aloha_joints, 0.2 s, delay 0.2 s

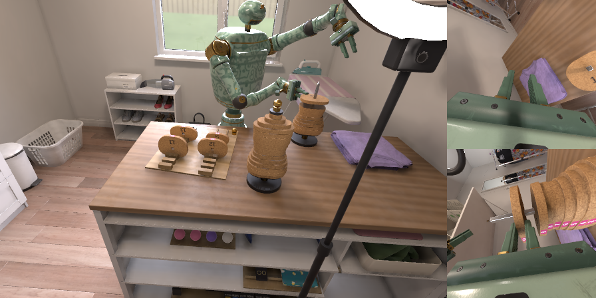R joints 44 0 -68 98 -18 -112 18, 542 1 1044, 97 -26 1, 1 0 -100, 15. L joints 124 8 -97 52 115 -73 148, 696 19 1286, 66 -27 -70, -71 7 -70, 29. Torso joints 331. Base. Camera 1149 -1144 1443, -62 57 -53, 66 75 5
[2.171, 0.133, -1.695, 0.907, 2.008, -1.269, 2.576, 0.26, 0.777, 0.001, -1.193, 1.713, -0.307, -1.963, 0.307, 0.14, 0.331, 0.000, 0.000, 0.000]

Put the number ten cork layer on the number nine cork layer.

[2.172, 0.132, -1.695, 0.906, 2.008, -1.270, 2.576, 0.26, 0.764, 0.003, -1.197, 1.697, -0.315, -1.951, 0.322, 0.27, 0.331, 0.000, 0.000, 0.000]
